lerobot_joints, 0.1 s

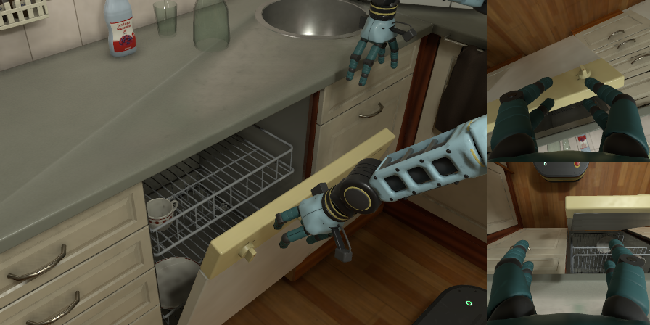R joints 96 -1 -79 65 -90 102 156, 505 57 961, 0 0 -100, 0 100 0, 112, tips 19 -66 131, 19 66 131, -19 66 131, -19 -66 131. L joints 35 134 -77 129 -70 11 56, 335 514 838, 56 4 -83, 29 92 24, 45, tips 19 30 131, 19 -31 131, -19 -31 131, -19 31 131. Torso joints 600. Camera -98 1067 1524, 58 -55 -60, -69 -73 1
{"right_j1.pos": 95.9, "right_j2.pos": -0.6, "right_j3.pos": -78.9, "right_j4.pos": 65.3, "right_j5.pos": -90.2, "right_j6.pos": 102.1, "right_j7.pos": 156.4, "right_grip.pos": 100, "right_thumb_x.pos": 18.6, "right_thumb_y.pos": -65.8, "right_thumb_z.pos": 131.2, "right_index_x.pos": 18.6, "right_index_y.pos": 65.7, "right_index_z.pos": 131.2, "right_middle_x.pos": -18.6, "right_middle_y.pos": 65.7, "right_middle_z.pos": 131.2, "right_ring_x.pos": -18.6, "right_ring_y.pos": -65.7, "right_ring_z.pos": 131.2, "left_j1.pos": 35.1, "left_j2.pos": 134.0, "left_j3.pos": -76.9, "left_j4.pos": 128.8, "left_j5.pos": -69.8, "left_j6.pos": 10.6, "left_j7.pos": 56.0, "left_grip.pos": 40, "left_thumb_x.pos": 18.6, "left_thumb_y.pos": 30.3, "left_thumb_z.pos": 131.1, "left_index_x.pos": 18.6, "left_index_y.pos": -30.8, "left_index_z.pos": 131.2, "left_middle_x.pos": -18.6, "left_middle_y.pos": -30.8, "left_middle_z.pos": 131.2, "left_ring_x.pos": -18.6, "left_ring_y.pos": 30.9, "left_ring_z.pos": 131.2, "t1.pos": 599.7}

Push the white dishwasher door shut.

{"right_j1.pos": 95.9, "right_j2.pos": -0.7, "right_j3.pos": -78.9, "right_j4.pos": 65.2, "right_j5.pos": -90.2, "right_j6.pos": 102.2, "right_j7.pos": 156.3, "right_grip.pos": 100, "right_thumb_x.pos": 18.6, "right_thumb_y.pos": -65.8, "right_thumb_z.pos": 131.2, "right_index_x.pos": 18.6, "right_index_y.pos": 65.7, "right_index_z.pos": 131.2, "right_middle_x.pos": -18.6, "right_middle_y.pos": 65.7, "right_middle_z.pos": 131.2, "right_ring_x.pos": -18.6, "right_ring_y.pos": -65.7, "right_ring_z.pos": 131.2, "left_j1.pos": 34.7, "left_j2.pos": 125.9, "left_j3.pos": -86.9, "left_j4.pos": 123.5, "left_j5.pos": -73.6, "left_j6.pos": -6.7, "left_j7.pos": 63.1, "left_grip.pos": 40, "left_thumb_x.pos": 18.6, "left_thumb_y.pos": 30.5, "left_thumb_z.pos": 130.6, "left_index_x.pos": 18.6, "left_index_y.pos": -31.0, "left_index_z.pos": 130.8, "left_middle_x.pos": -18.6, "left_middle_y.pos": -30.9, "left_middle_z.pos": 130.8, "left_ring_x.pos": -18.6, "left_ring_y.pos": 31.0, "left_ring_z.pos": 130.7, "t1.pos": 599.5}
